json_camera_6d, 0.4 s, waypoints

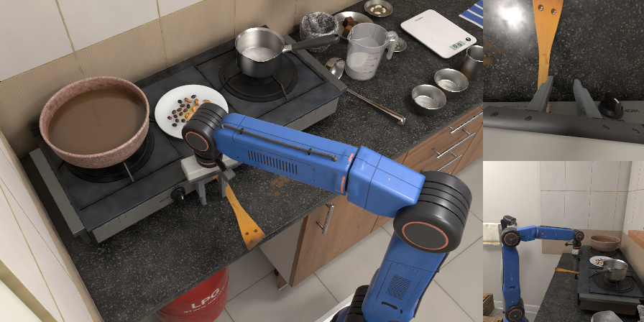R -77 90 1275, 0 59 80, -90 35 -26, 45. Camera 1954, 0 -60 -80
{"arm": {"position": [-0.077, 0.090, 1.275], "rotation": [0.430, 0.726, -0.536, -0.903, 0.345, -0.257], "gripper": 0.045}}

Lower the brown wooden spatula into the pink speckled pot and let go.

{"arm": {"position": [-0.036, 0.065, 1.284], "rotation": [0.430, 0.726, -0.537, -0.903, 0.342, -0.261], "gripper": 0.045}}
